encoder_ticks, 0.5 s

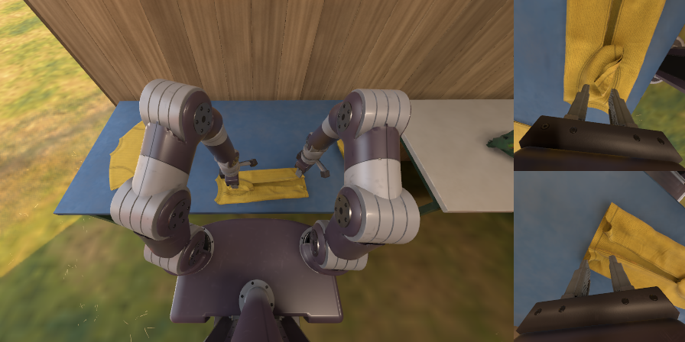R joints 3 11 43 103 -1 19 -44, 393 -205 83, 7 -1 -100, -67 74 -5, 36. L joints -19 17 29 121 -12 9 127, 344 97 79, 8 1 -100, -99 -10 -8, 37. Torso joints 695. Base. Head 0 60. Camera 9 0 754, 50 0 -87, 0 -100 0
2077,2171,2532,3224,2038,2268,1553,36,1829,2237,2378,3424,1914,2153,3489,37,695,0,0,2048,2048,2730

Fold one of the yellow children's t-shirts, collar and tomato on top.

2068,2179,2529,3220,2033,2287,1745,39,1836,2254,2332,3418,2016,2211,3381,43,695,0,0,2048,2048,2730
